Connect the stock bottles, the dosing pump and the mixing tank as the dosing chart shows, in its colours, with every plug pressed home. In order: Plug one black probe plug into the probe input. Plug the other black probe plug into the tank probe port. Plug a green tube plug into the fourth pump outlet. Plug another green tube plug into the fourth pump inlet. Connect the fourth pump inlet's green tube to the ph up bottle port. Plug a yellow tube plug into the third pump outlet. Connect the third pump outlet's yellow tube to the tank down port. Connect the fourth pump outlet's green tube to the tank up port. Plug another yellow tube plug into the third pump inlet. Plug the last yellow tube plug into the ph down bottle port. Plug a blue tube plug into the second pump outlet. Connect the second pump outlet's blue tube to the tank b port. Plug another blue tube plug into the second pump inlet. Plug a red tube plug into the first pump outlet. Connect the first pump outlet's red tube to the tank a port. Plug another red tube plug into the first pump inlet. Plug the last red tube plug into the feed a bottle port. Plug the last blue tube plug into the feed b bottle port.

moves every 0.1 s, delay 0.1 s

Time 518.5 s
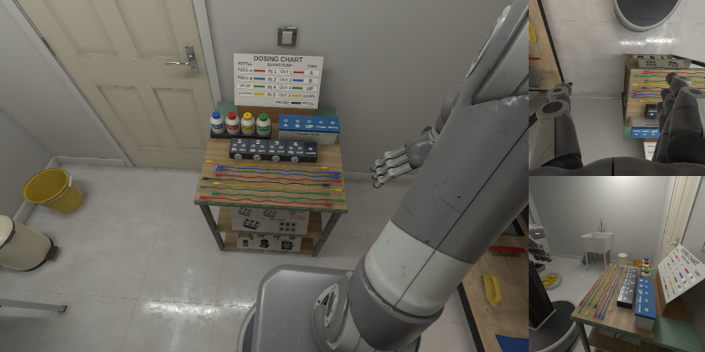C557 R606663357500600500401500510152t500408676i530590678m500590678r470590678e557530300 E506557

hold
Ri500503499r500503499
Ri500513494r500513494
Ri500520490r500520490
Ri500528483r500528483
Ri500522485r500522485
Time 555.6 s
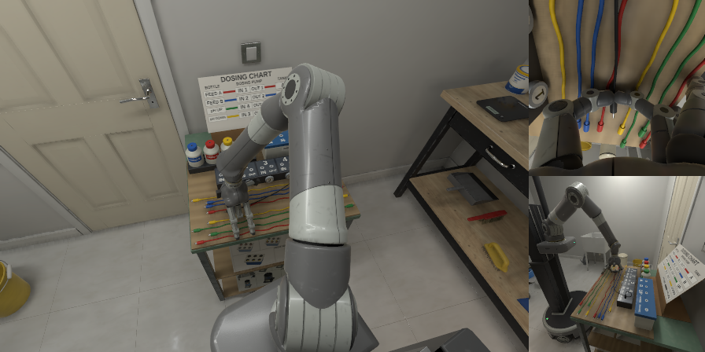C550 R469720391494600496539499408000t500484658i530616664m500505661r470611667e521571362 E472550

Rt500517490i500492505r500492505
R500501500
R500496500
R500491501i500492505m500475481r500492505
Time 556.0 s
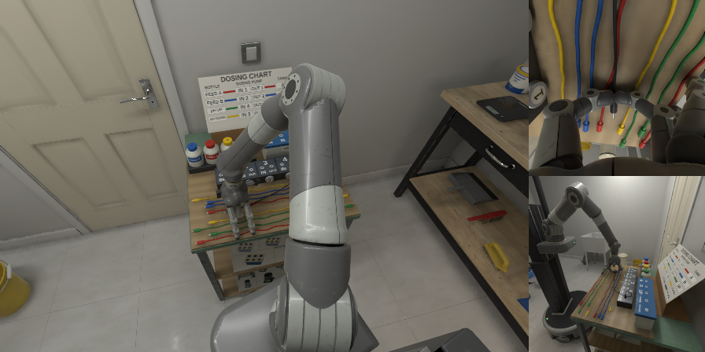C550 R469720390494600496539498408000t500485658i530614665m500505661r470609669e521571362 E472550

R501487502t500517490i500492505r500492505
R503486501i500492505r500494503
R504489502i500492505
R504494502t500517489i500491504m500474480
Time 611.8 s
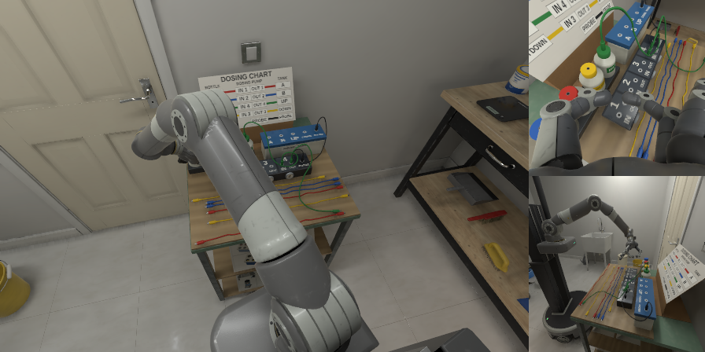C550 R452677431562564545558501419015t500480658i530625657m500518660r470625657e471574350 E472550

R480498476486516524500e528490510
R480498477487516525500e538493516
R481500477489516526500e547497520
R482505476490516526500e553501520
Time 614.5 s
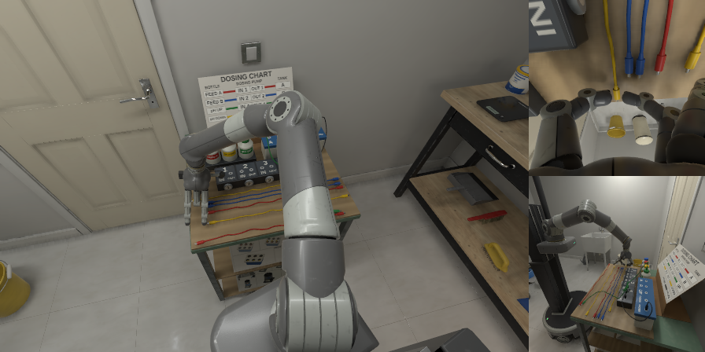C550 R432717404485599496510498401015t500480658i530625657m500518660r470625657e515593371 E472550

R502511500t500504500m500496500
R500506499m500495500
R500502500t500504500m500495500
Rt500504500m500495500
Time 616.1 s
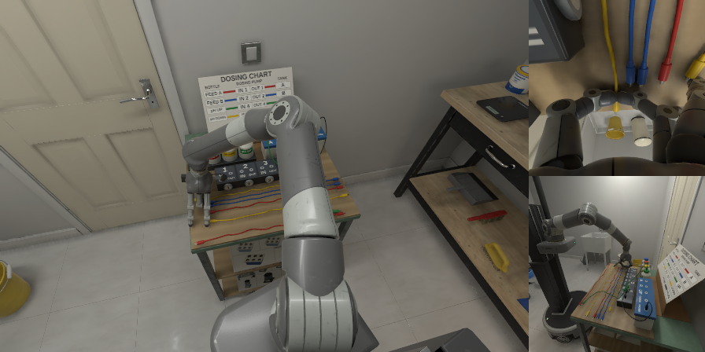C550 R432720404485599496510497401000t500487658i530617663m500509660r470612668e515595371 E472550

Rt500512492i500492505m500480487r500495503
Rt500513492i500492505m500479486r500495503
Ri500492505
R500500501t500514491m500478485r500496502
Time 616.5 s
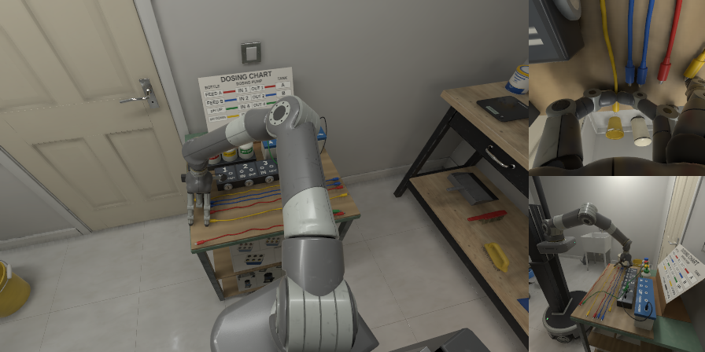C550 R432720404485599495510497401000t500487658i530614665m500509661r470604672e515595372 E472550

R500498501
R500493501t500515491i500492505m500477484r500496502
R501488501t500515490i500492505m500476483r500496502
R503486501t500514491i500493504m500477484r500495502e508492498
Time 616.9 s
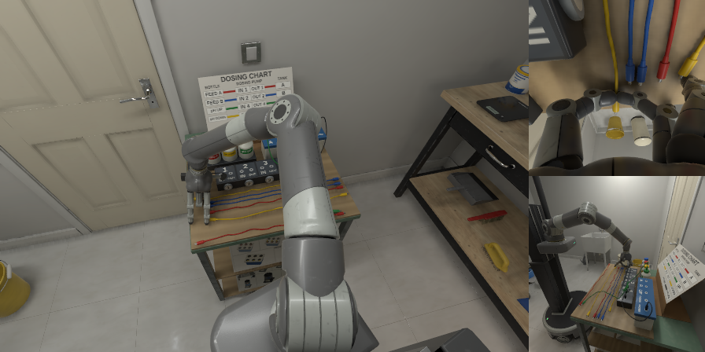C550 R433718404485599496510497401000t500488658i530608669m500509661r470601674e515594371 E472550

R505488500t500511493i500492504m500482488r500495502
R504492501t500507496i500492504m500487493r500494502
R502496501
Ri500496503r500498501
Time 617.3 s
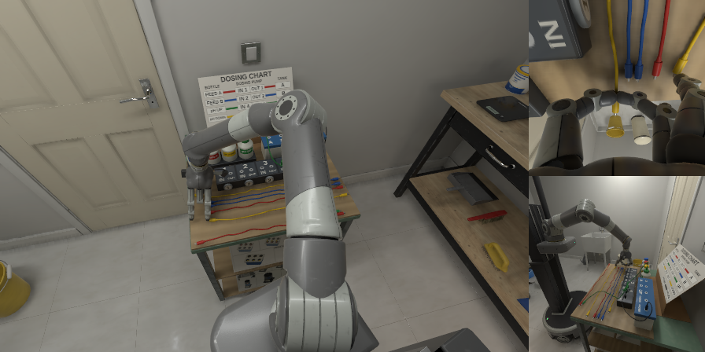C550 R434713404485599496510498401000t500488658i530598674m500509661r470594676e518590370 E472550

Rt500508495i500496502m500487492
Ri500497502r500501500
hold
hold
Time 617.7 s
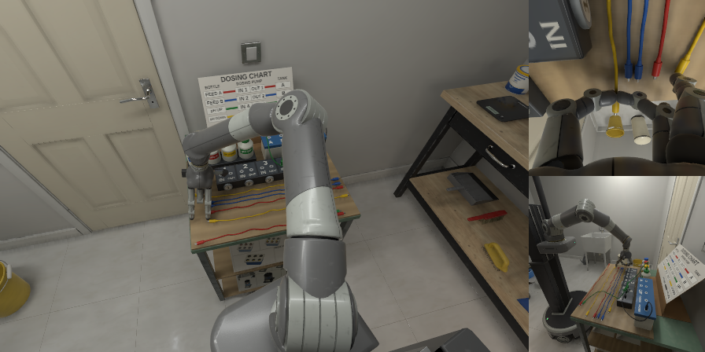C550 R434714404485599496510498401000t500487658i530595676m500508661r470594676e518590370 E472550

hold
hold
R502497501500499499500
R505491502500498497500
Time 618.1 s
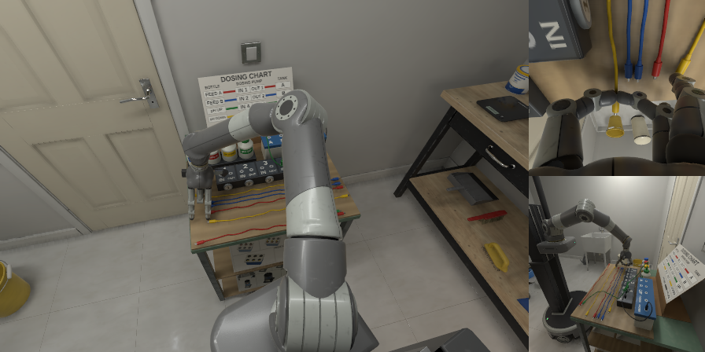C550 R434713404485599496510497401000t500487658i530595676m500508661r470594676e518590370 E472550

R511480506501496492500
R518469511502493486500
R526461516504490480500t500509494m500486491
R533459518506488475500t500510493m500483489
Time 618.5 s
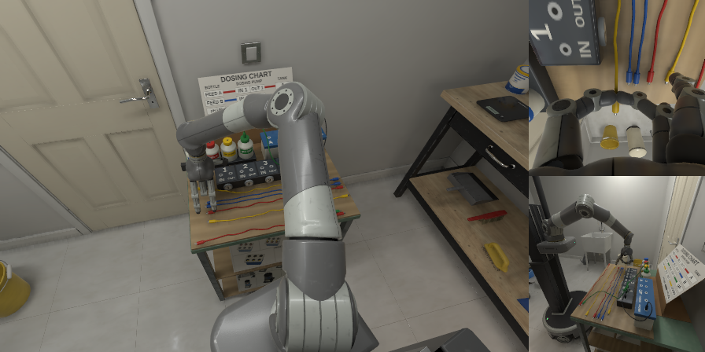C550 R443701409505600499520498402000t500487658i530595676m500508661r470594676e513581367 E472550

R537465519508486473500t500512492m500481487e473479488
R538474519509486473500t500513491m500479485e474487490
R539486521511487473500t500515490m500477483e473493492
R538496520512486473500t500516489m500475481e473499494
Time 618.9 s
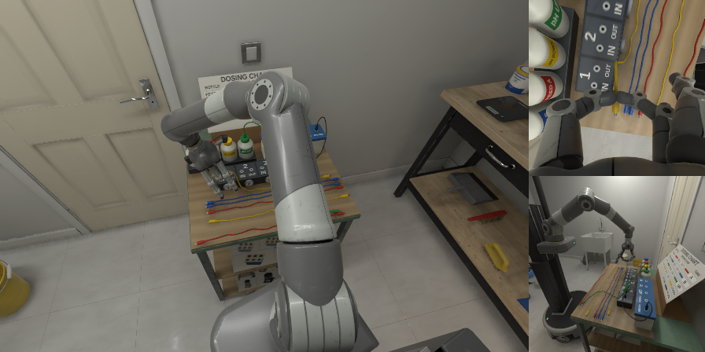C550 R458689417537592514537499407000t500488658i530595676m500508661r470594676e505575363 E472550

R538501519513486473500e476502496
R540502519515486474500e478504497
R541502519517486476500e480506498
R540503519518486477500e482510499
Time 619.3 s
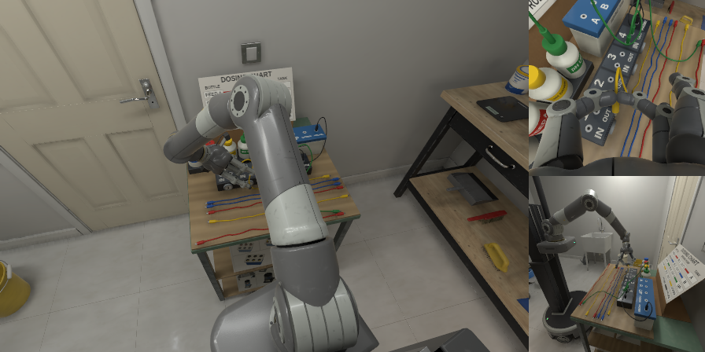C550 R478689427564563544558499418000t500488658i530595676m500508661r470594676e494576361 E472550

R540503519519486478500e482515501
R541503519520486479500e482520503
R541503519520487480500e483527506
R538503518520487482500e484533507
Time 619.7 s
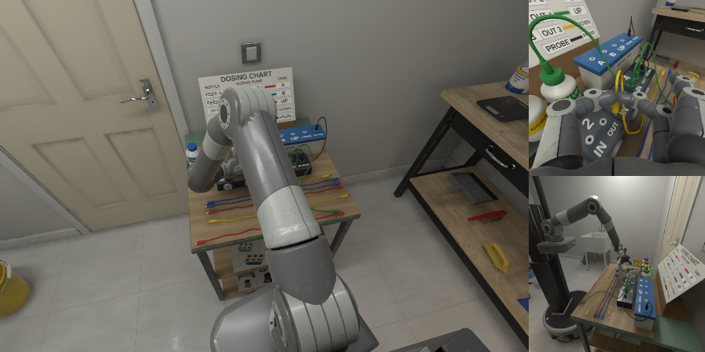C550 R496690436566525570573500431000t500488658i530595676m500508661r470594676e488584363 E472550

R531505515517489486500e488533507
R524506511514491490500
R514507506509494494500
R507509503504498496500
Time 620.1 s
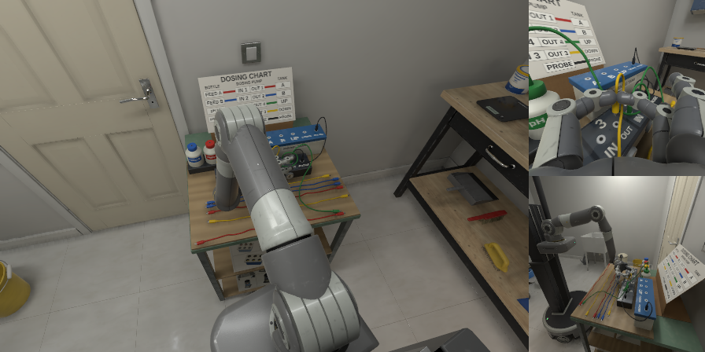C550 R507691441558500581581500442000t500488658i530595676m500508661r470594676e484596365 E472550

R502509501t500515490i500499500m500476483
R501507500t500511493i500497501m500481488r500497501
R500504500t500508495i500496502m500486492r500496502
Ri500499501m500487492r500498501
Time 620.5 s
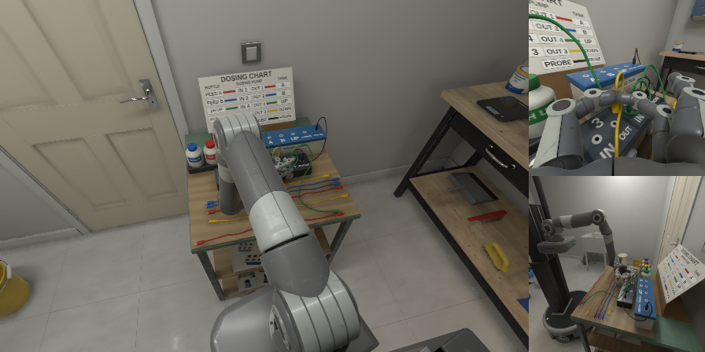C550 R508694442558498581581500442000t500488658i530593677m500508661r470593677e483600366 E472550

Ri500501500r500501500
Ri500502499r500502499
hold
hold
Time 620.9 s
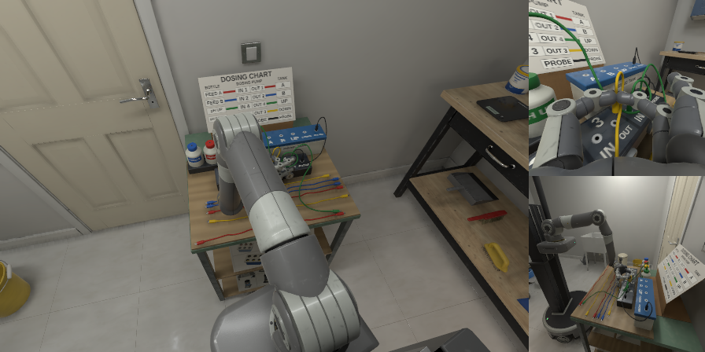C550 R507694442558498581581500442000t500488658i530593677m500508661r470593677e483600366 E472550

hold
hold
hold
R500500500500499500500
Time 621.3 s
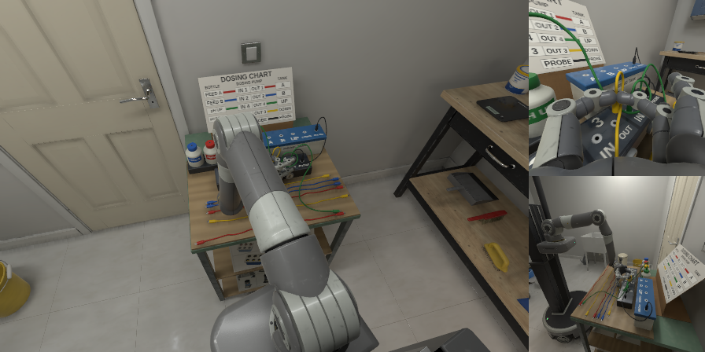C550 R507694442558498581581500442000t500488658i530594677m500508661r470593677e483600366 E472550

R499501500
R499503500
R499505500
R499506500
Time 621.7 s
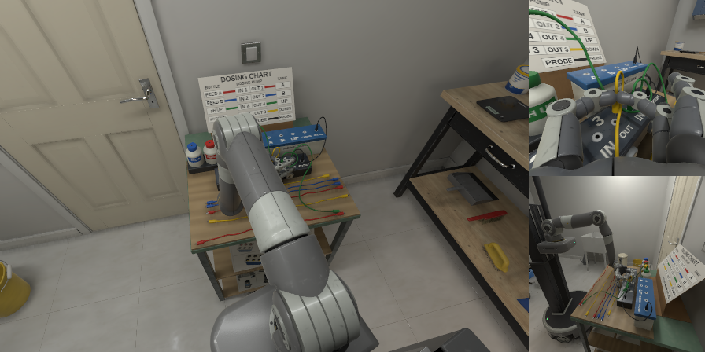C550 R507696442558498582582500442000t500488658i530594677m500508661r470593677e482601366 E472550

R499506500
R500506500
R501505499
R502502498
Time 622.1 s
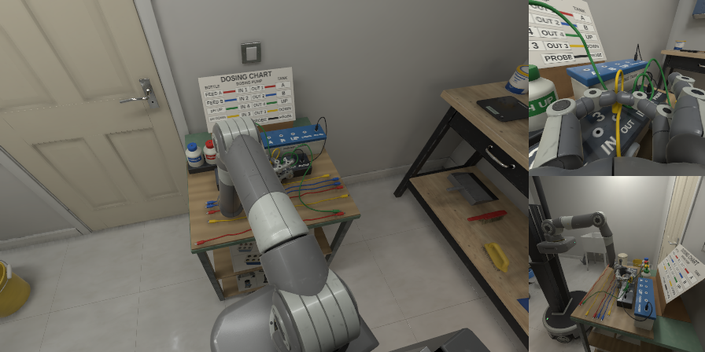C550 R507698442558498582582500442000t500488658i530594677m500508661r470593677e482603366 E472550

R503500497
R504500496e503499501
R505500496e503499501
R504500497e503499501
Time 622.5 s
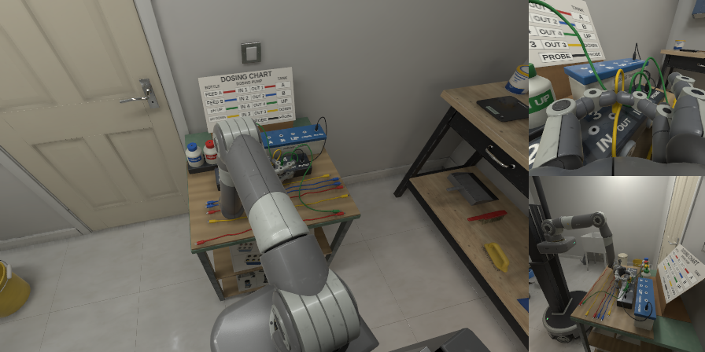C550 R509698440558498582582500442000t500488658i530594677m500508661r470593677e482603366 E472550

R502499499e501498500
R499498501e500499500
R497497502
R496497503
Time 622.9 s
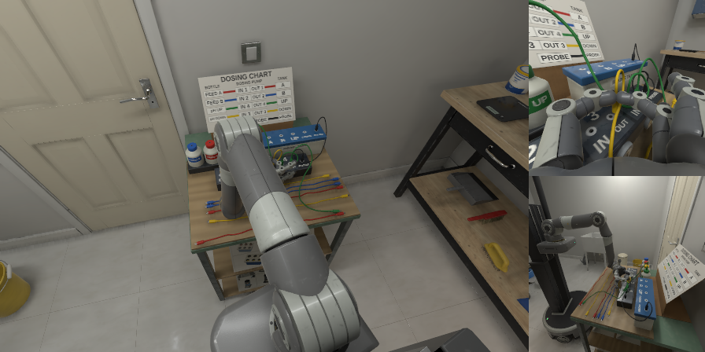C550 R508698440558498582582500442000t500488658i530594677m500508661r470593677e483603366 E472550

R496496504
hold
R499499501
hold
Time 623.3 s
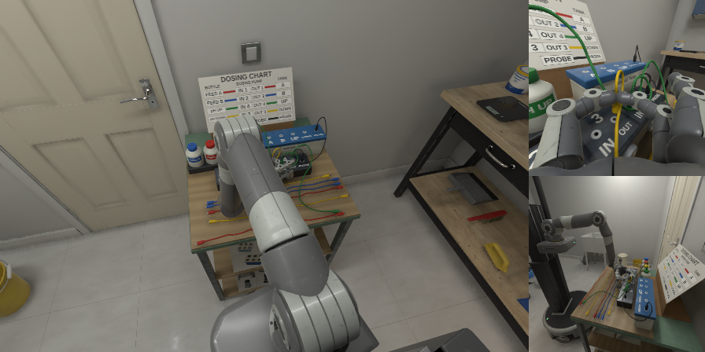C550 R507697441558498582582500442000t500488658i530594677m500508661r470593677e483602366 E472550

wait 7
R500500499501500501500
R500501499
R499502499
R500503499
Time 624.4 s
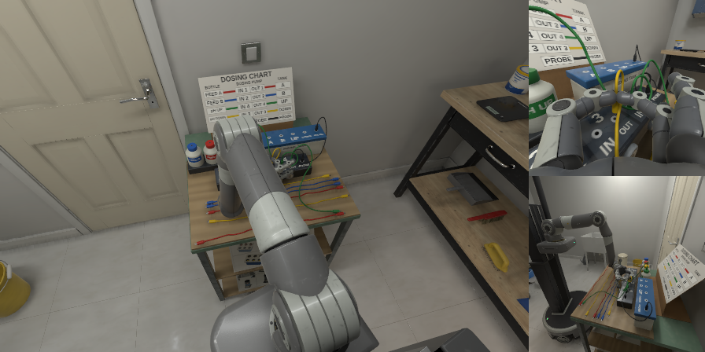C550 R507697441558498582582501442000t500488658i530594677m500508661r470593677e482602366 E472550

R500503499
R500504500
R500505500
R500505500
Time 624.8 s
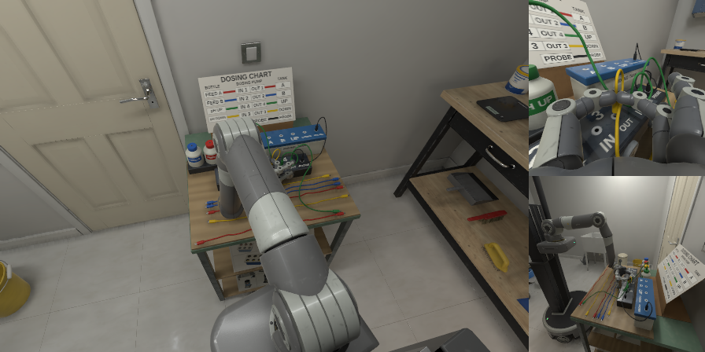C550 R507699441558498582582501442000t500488658i530594677m500508661r470593677e482604366 E472550

R500504500
hold
R500503498499500500500t500510494i500501499m500484490r500501499
R499504497498500501500t500511493m500482488
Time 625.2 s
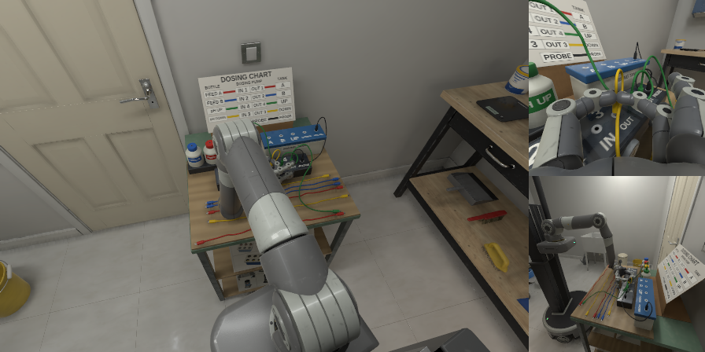C550 R507699441558498582582501442000t500488659i530594677m500508661r470593677e482605366 E472550

R498504496497500502500t500513492m500480486
R498506497t500514490m500477484r500501500
R498508497t500516489m500475482
R498511496m500474481
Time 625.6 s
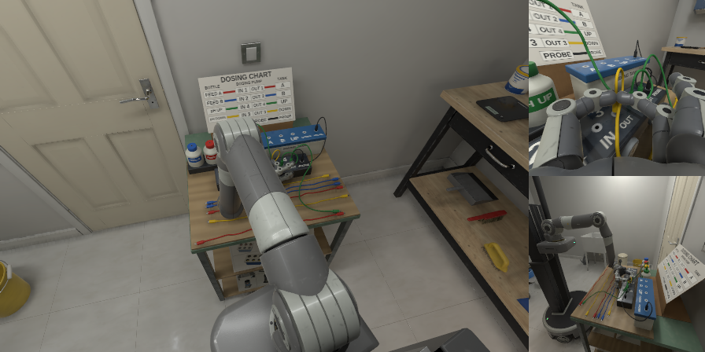C550 R507700441558500582582501442000t500488659i530594676m500508661r470595676e482604367 E472550

R498513496t500517489
R498513495t500517488
R498514494
R497514494
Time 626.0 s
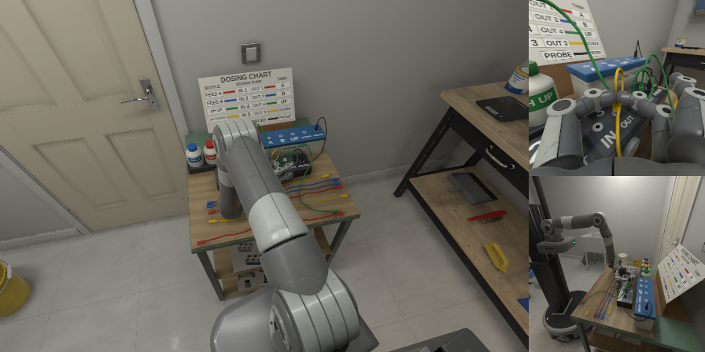C550 R506700442557499582582501443000t500488659i530595676m500508662r470595676e482605367 E472550

hold
R499511495
R500509496
R500509496498500501500
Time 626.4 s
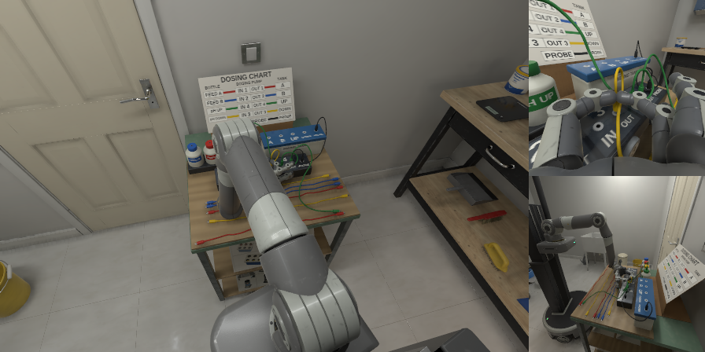C550 R506700441557500582582501443000t500488659i530595676m500508662r470595676e482604366 E472550

hold
hold
hold
hold
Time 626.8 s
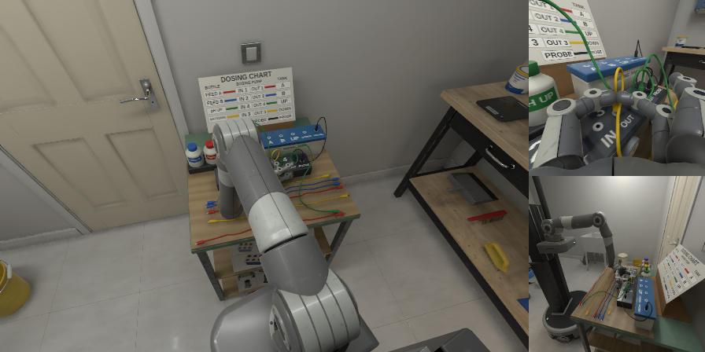C550 R506700441557500582582501443000t500488659i530595676m500508662r470595676e482604366 E472550

R499510495
R498511494
R498512494e500507501
R498513494t500518488m500473480e500507501
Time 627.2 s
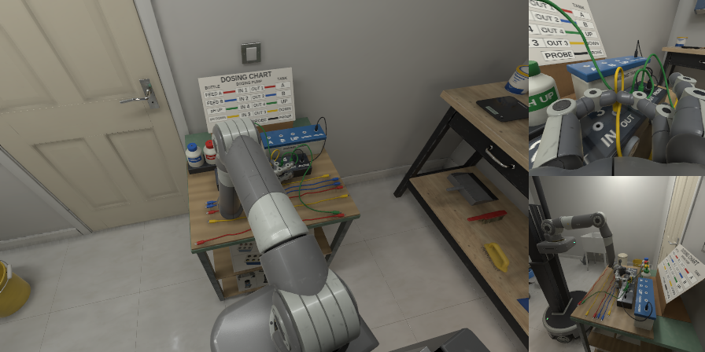C550 R506700441557500582582501443000t500488659i530595676m500508662r470595676e481604367 E472550

R498514494e499509501
hold
hold
R499513494t500518487m500472478
R499511495
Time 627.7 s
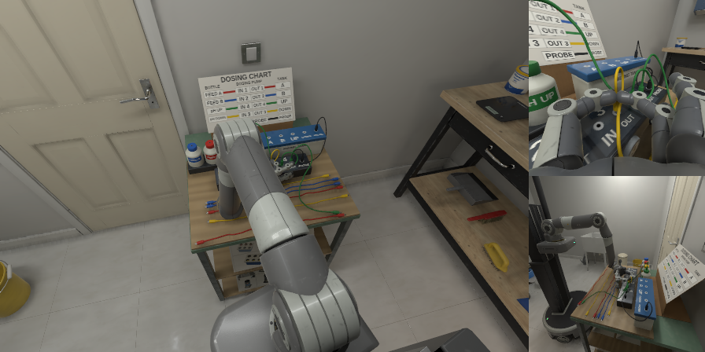C550 R506700441557499582582501443000t500488660i530595676m500508663r470595676e482605367 E472550

R500510496
hold
hold
R499509495
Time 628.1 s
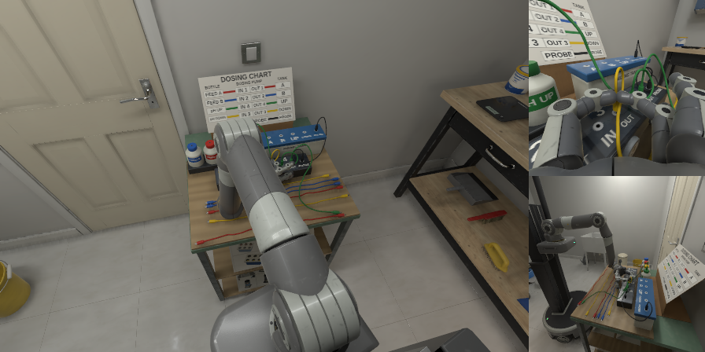C550 R506700441557500582582501443000t500488660i530595676m500508663r470595676e482604367 E472550

hold
hold
R499507496
R499504496
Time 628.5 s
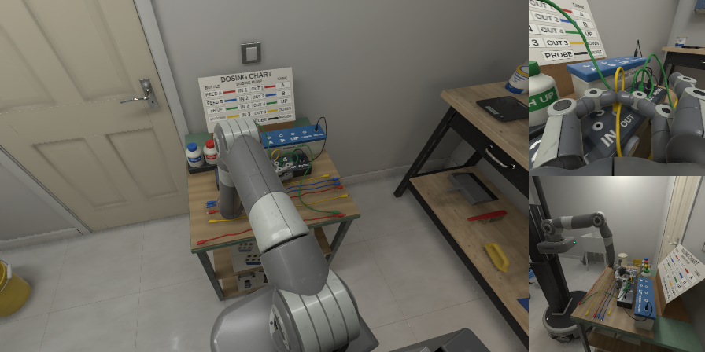C550 R506700441557500582582501443000t500488660i530595676m500508663r470595676e482604367 E472550

R499498497
R500491498
R502486502501500499500
R503487504502500498500t500515489i500499501m500476483r500498501
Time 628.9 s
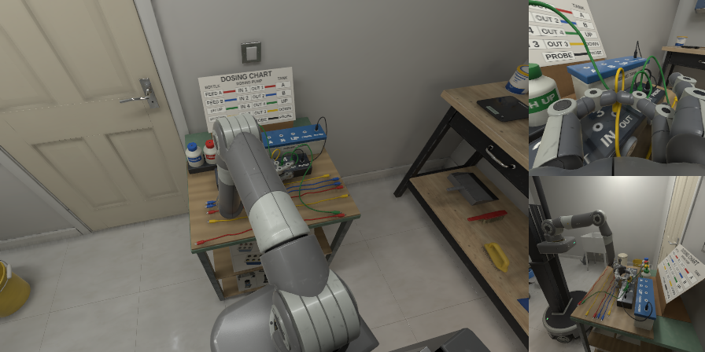C550 R507696440557500582582501443000t500488660i530595676m500508662r470595676e482600366 E472550

R503493504t500512492i500496502m500481487r500495502
R502498503501500499500t500510494i500497502m500484490r500497501
Ri500499501r500499500
R500500501501500500500i500501499r500502499
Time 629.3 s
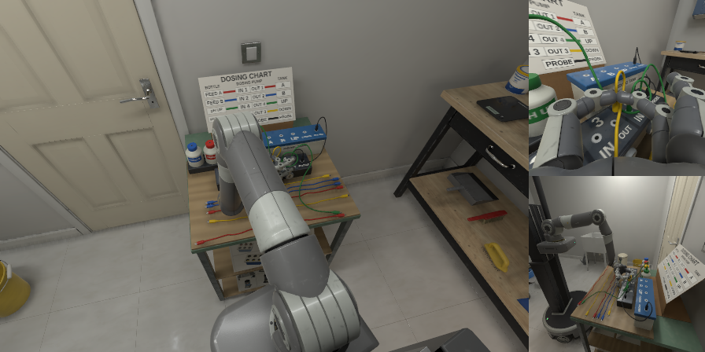C550 R507694441557498582582500443000t500488660i530592678m500508663r470591677e482600365 E472550

hold
hold
hold
hold
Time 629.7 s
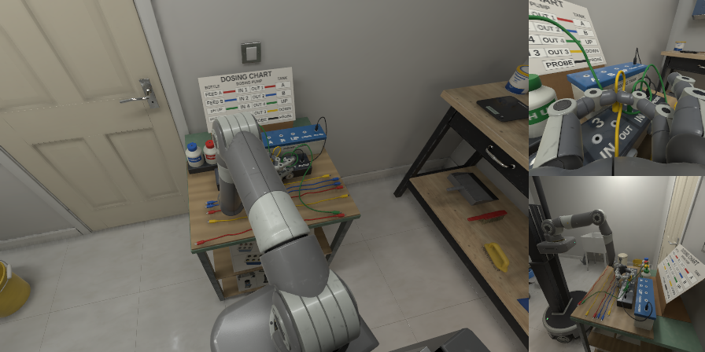C550 R507694442557498582582501443000t500488660i530593676m500508663r470593677e482600365 E472550

hold
R500501499i500501500r500501500
R499502499
R498504498499500500500
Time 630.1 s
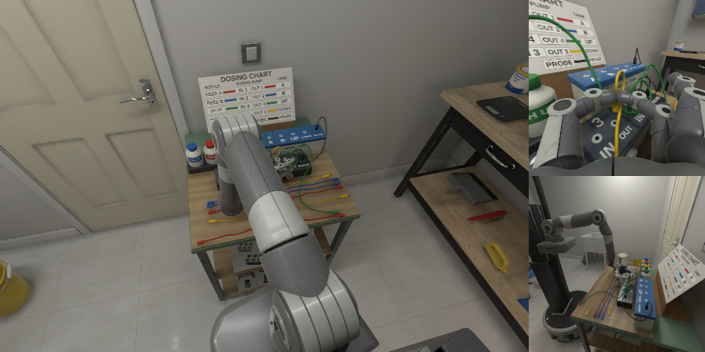C550 R507695441557498582582501443000t500488660i530594676m500508663r470594677e482600365 E472550

R498507498e502506502
R499508499
R500508500500501500500
R500507500
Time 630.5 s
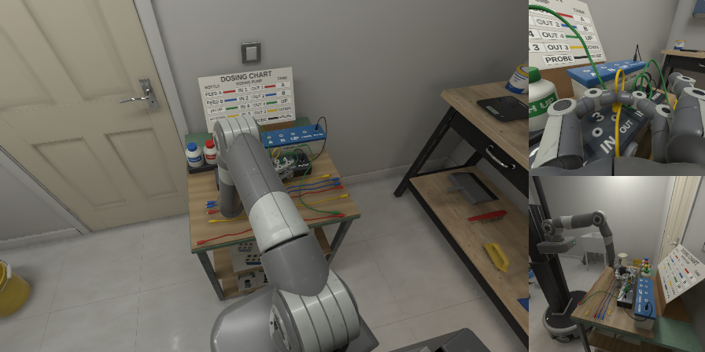C550 R507697441558498581581500442000t500488660i530594676m500508663r470594677e482603366 E472550

R500507499
R500505500
R500504500
R500503499
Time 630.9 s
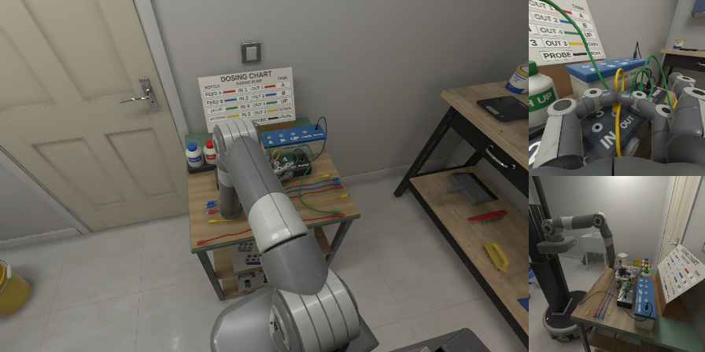C550 R507700441558498581581500442000t500488660i530594676m500508663r470594677e482605366 E472550

R500503498t500511493m500483489
R499503497499500500500t500513492i500501500m500481487
R499503496498500501500t500514491m500478485
R499505497t500516489m500476483
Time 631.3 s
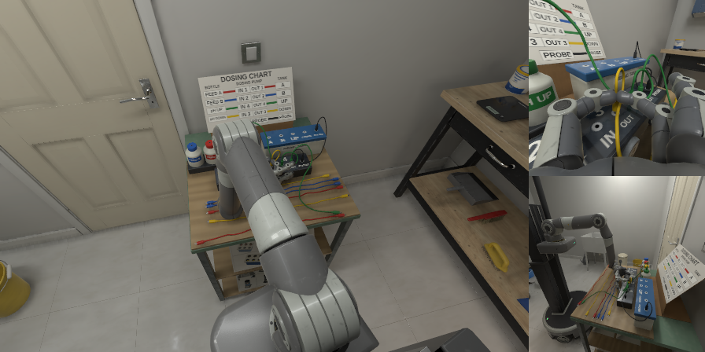C550 R507700441558499581581500442000t500488660i530595676m500508663r470594677e481605366 E472550

R499506497t500517488m500474481
R499508496t500519486m500472478
R498510496
R498510496i500499500
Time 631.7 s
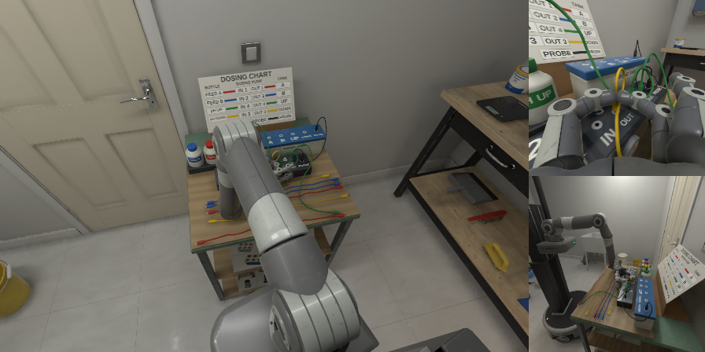C550 R506701441558499581581501442000t500488660i530595676m500508663r470594677e481606366 E472550

R498508495
hold
R497507496499500499500
R498505496
R498503497
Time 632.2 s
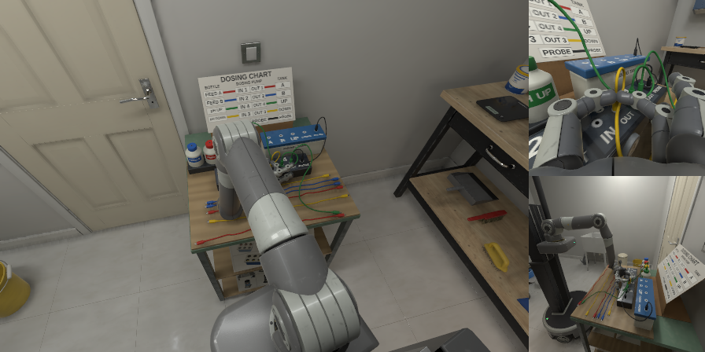C550 R506701441558500582582501442000t500488660i530594676m500508663r470594677e481606366 E472550

hold
R499503497
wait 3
R499504496
R498505496
R498506496
hold
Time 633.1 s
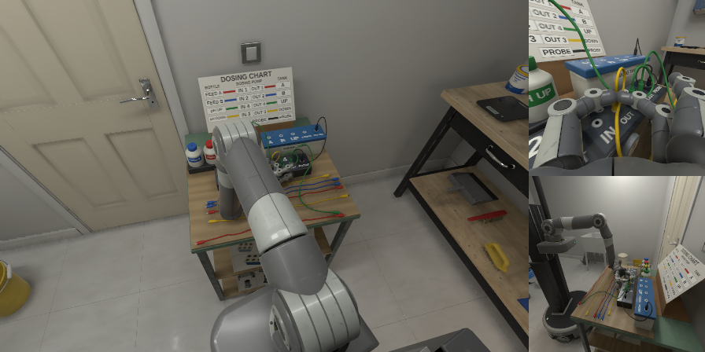C550 R506702441558500582582501442000t500488660i530594676m500508663r470594677e481606366 E472550

hold
R498504496
R498503496
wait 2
R498502496
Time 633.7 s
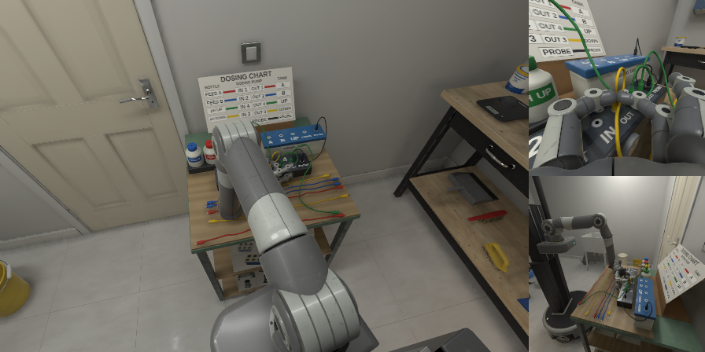C550 R506701440558500581581500442000t500488660i530594676m500508663r470594677e481605366 E472550

R499501497
R499500497e502500501
R499499498
hold
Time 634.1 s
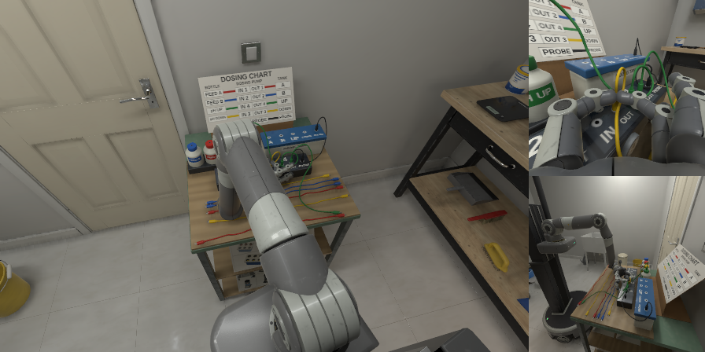C550 R506702440558500581581500442000t500488660i530594676m500508663r470594677e482605366 E472550

R499498498
hold
hold
R500497499t500516488i500503499m500475481r500503498
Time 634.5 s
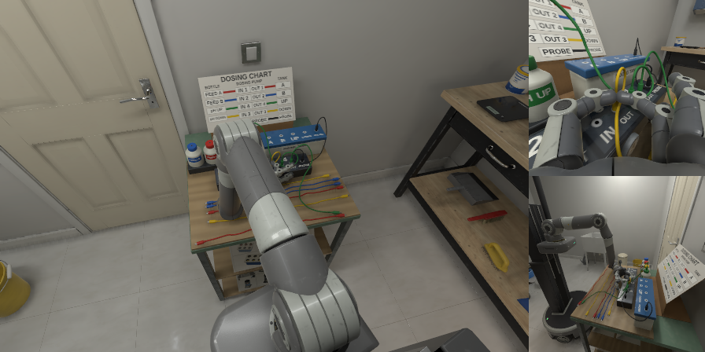C550 R506702440558500581581500442000t500488660i530594676m500508663r470594677e482605366 E472550

Rt500507493i500514493m500488489r500515492
R499497498t500496498i500520489m500504496r500522487
Rt500492499i500521487m500510497r500525483
R498498498t500491499i500517488m500511498r500518487
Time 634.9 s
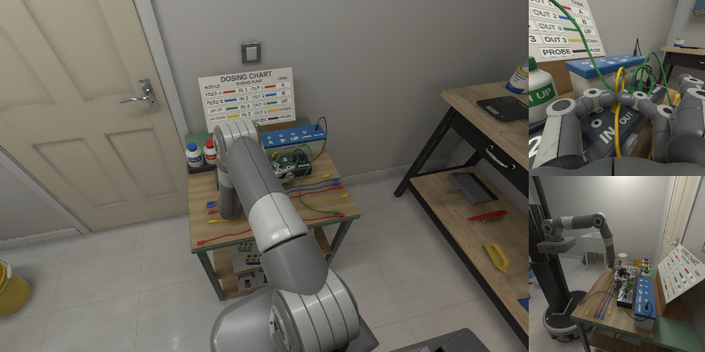C550 R506701440558500581581500442000t500487658i530609669m500510660r470610668e482605366 E472550

R497499496t500493499i500512490r500510492
R493497490t500497499m500503501r500504497
R488496483m500500501r500501499
R484495477
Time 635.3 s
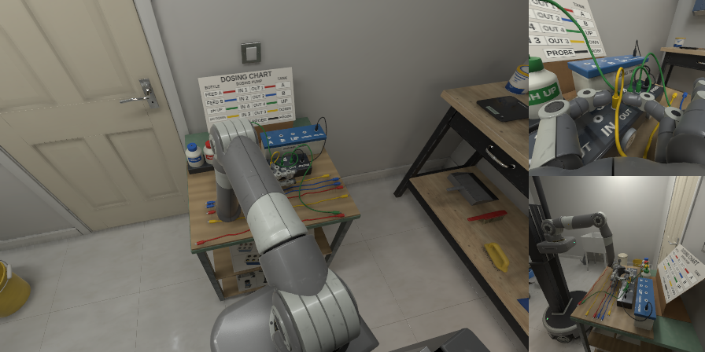C550 R504700437558500582582500442016t500479658i530623658m500519660r470624657e480604365 E472550

R483495475500500500500e487492492
R486494476499499501500t500501500
R491492479496497502500
R497487478490492505500
